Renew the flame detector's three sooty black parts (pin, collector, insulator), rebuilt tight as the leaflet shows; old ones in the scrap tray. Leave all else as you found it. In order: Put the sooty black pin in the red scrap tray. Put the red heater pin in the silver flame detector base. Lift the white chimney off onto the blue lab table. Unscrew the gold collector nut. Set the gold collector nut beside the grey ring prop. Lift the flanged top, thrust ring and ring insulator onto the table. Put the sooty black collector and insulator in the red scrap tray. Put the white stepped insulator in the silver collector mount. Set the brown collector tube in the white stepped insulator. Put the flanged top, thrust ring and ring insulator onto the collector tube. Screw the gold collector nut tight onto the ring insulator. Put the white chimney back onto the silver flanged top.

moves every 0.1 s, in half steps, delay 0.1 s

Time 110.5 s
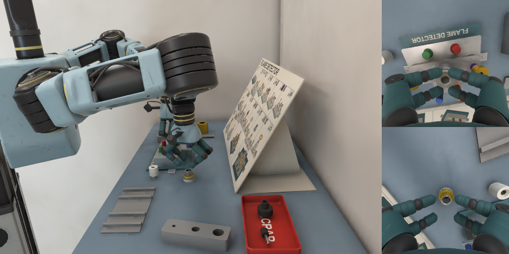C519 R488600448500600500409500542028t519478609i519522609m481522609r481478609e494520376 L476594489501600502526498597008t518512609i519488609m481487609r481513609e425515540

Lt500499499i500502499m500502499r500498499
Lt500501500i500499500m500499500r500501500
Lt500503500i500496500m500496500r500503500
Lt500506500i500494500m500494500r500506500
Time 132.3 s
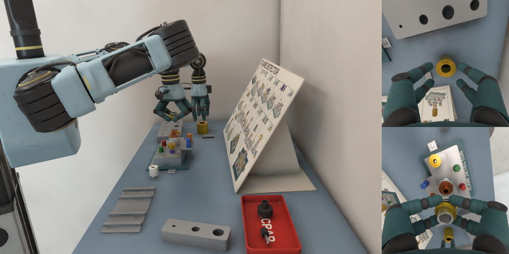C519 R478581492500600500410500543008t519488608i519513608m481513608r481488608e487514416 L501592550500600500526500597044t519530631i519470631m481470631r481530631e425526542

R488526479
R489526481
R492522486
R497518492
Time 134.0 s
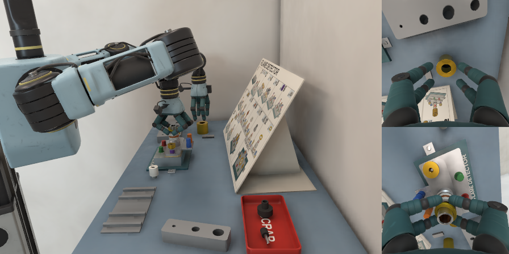C519 R477591489500600500410500543009t519488608i519513608m481513608r481487608e488518415 L501591550500600500526500597044t519530631i519470631m481470631r481530631e426526542

Rt500497500i500503500m500504500r500497500
Rt500495500i500505500m500505500r500495500
Rt500485503i500515504m500515504r500485503
Rt500474510i500527512m500523513r500471512
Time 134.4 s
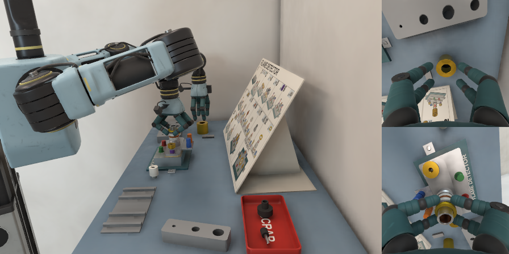C519 R477591489500600500410500543021t519481609i519519609m481519609r481481609e488518415 L501592550500600500526500597044t519530631i519470631m481470631r481530631e425526542

Rt500481509i500522511m500519511r500478511
Rt500489507i500512507r500488507
Rt500496503r500497502
L498500497
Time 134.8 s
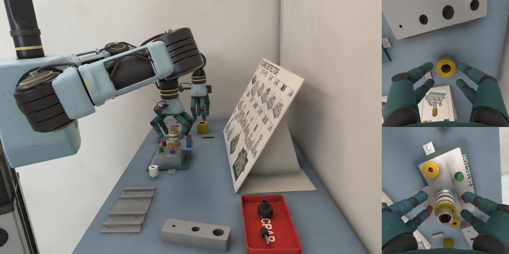C519 R477591489500600500410500543060t519462619i519538620m481537620r481461620e488518415 L501591550500600500526500597044t519530631i519470631m481470631r481530631e425526542

R498490497 L499510498
R498480497 L500524497502500499500
R499460496 L500540497
R502446496 L499550498
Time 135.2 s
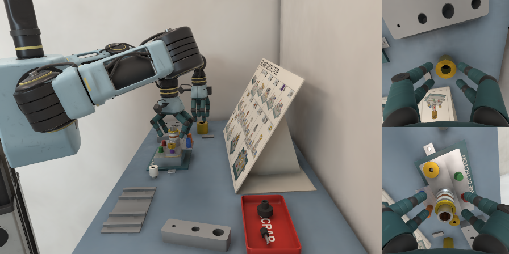C519 R477588489500600500410500543061t519462620i519538620m481538620r481461620e488517415 L502595550500600500526500597044t519530631i519470631m481470631r481530631e426528542

R518436487 L499546498
R536438475 L499534498
R562438459
R584442446
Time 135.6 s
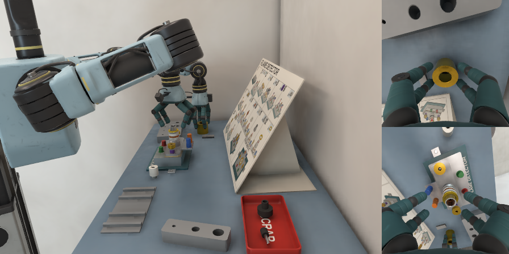C519 R481578486500600500410500543061t519462620i519538620m481538620r481461620e489513410 L502601550500600500526500597044t519530631i519470631m481470631r481530631e427531541

R601446435 L498500497
R608450432
R612458429
R612464429
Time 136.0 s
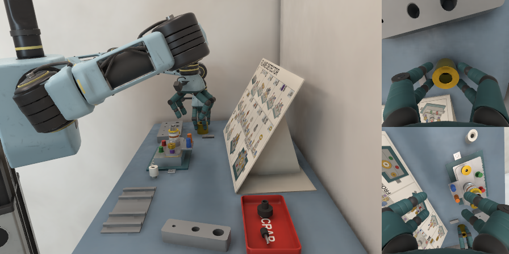C519 R499570476500600501410500543061t519462620i519538620m481538620r481461620e491512399 L502602550500600501526499597044t519530631i519470631m481470631r481530631e427531542

R606478431
R596488438
R572504452499498498500
R544514469
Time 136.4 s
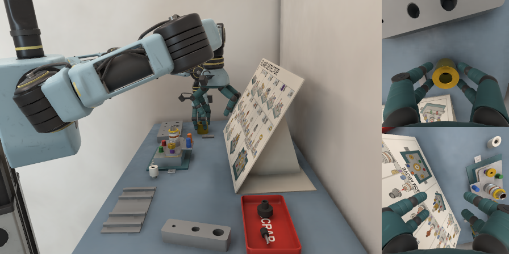C519 R515567466500600501409500543061t519462620i519538620m481538620r481461620e493513392 L502602550500600501526499597044t519530631i519470631m481470631r481530631e426531542

R520514483
hold
R500502497
hold
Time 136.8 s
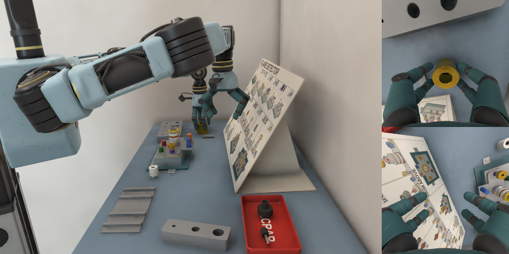C519 R518569464500600500409500542061t519462620i519538620m481538620r481461620e493514391 L502602550500600501526499597044t519530631i519470631m481470631r481530631e426531542

hold
Lt500495500i500505500m500505500r500495500
hold
Lt500495500i500505500m500505500r500495500
Lt500495500i500505500m500505500r500495500
Lt500499500i500505500m500505500r500495500
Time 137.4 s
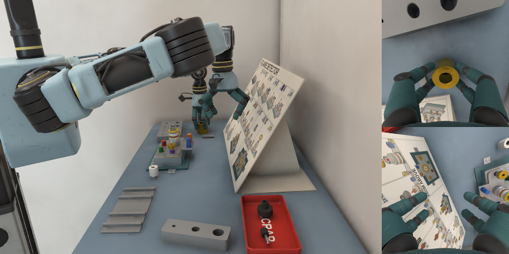C519 R518569464500600500409500542061t519462620i519538620m481538620r481461620e493514391 L502602550500600501526499597035t519525631i519475631m481475631r481525631e426531542

Lt500501500i500501500m500502500r500500501
Lt500488496i500518494m500517494r500483494
Lt500476491i500533485m500532486r500467485
Lt500476490i500533484m500532485r500466484
Lt500478491
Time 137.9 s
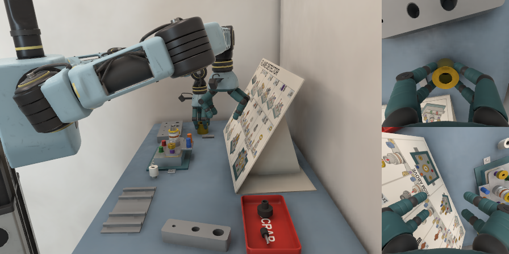C519 R518569464500600500409500542061t519462620i519538620m481538620r481461620e493514391 L502602550500600500526499597028t519522630i519478631m481478631r481522631e426531542

L498494497t499479492r500469485
L498490497t499480492
L495474493
L494452487
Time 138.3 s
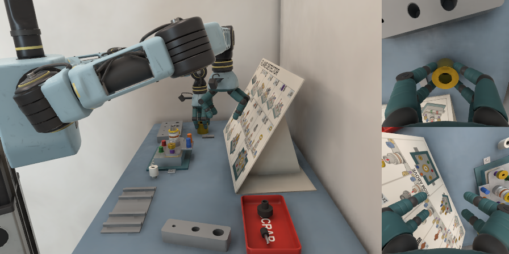C519 R518569464500600500409500542061t519462620i519538620m481538620r481461620e493514391 L502601550500600500526499597027t519521630i519478631m481478631r481522631e426530542

L487432468500502500500t499478491i500534482m500533483r500467483
L477418438500506500500t499476489i500538479m500537480r500463480
L470416411500508500500t499473487i500541475m500540476r500460476
L463420391500510500500t499472486i500543473m500542474r500458474
